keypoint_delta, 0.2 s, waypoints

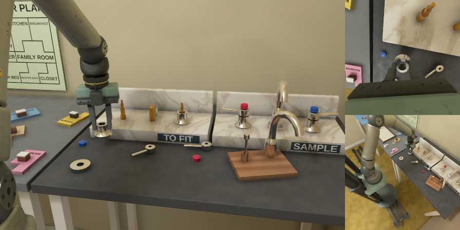R -215 388 854, 0 100 0, 100 0 8, 32. Base. Camera 460, -1 39 92, 100 3 0

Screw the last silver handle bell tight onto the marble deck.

R509461523512499489486499512 B500500500
